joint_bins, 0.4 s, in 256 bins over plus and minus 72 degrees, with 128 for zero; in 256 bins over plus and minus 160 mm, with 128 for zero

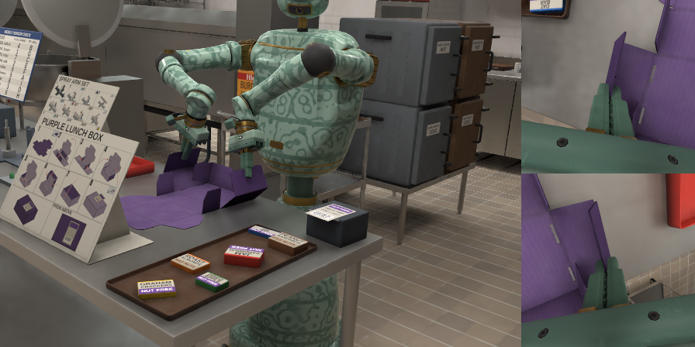R joints 90 22 -104 98 121 -120 118, 433 -146 1002, 0 -38 -93, -1 -93 38, 1. L joints 106 15 -125 111 101 -96 124, 435 136 1003, 32 36 -88, -1 -92 -39, 1. Torso joints 416. Base. Camera 1675 1295 1498, -72 -64 -28, -67 74 4

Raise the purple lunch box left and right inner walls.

123 137 133 132 121 134 121 94 125 139 129 133 117 135 124 92 128 128 128 128
